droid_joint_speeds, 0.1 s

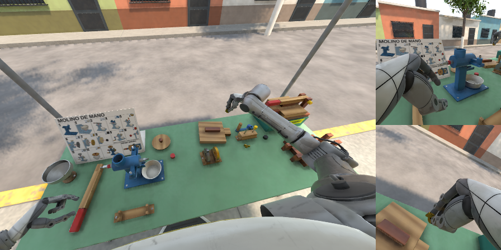R joints 22 54 -21 105 42 -62 42, 671 -396 219, 7 18 -98, 99 -9 6, 1, tips 17 41 134, 25 56 135, 7 59 135, -11 46 62. L joints -41 44 25 120 117 -51 -34, 305 422 162, 17 -67 -72, -93 13 -34, 20, tips 14 -25 134, 17 -76 135, 7 -47 80, -10 -43 71. Torso joints 822. Base. Head -12 49. Camera 129 -15 758, 64 -13 -75, -20 -98 0

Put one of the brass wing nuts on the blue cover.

[0.04, -0.03, 0.04, 0.45, 0.12, -0.14, 0.12, 1.00, 0.000, 0.000, 0.000, 0.000, 0.000, 0.000, 0.000, 0.000, 0.000, 0.000, 0.000, 0.000, 0.00, 0.00, 0.00, 0.00, 0.00, 0.00, 0.00, 0.81, 0.000, 0.000, 0.000, 0.000, 0.000, 0.000, 0.000, 0.000, 0.000, 0.000, 0.000, 0.000, 0.000, 0.000, 0.000, 0.00, 0.00, 0.00]
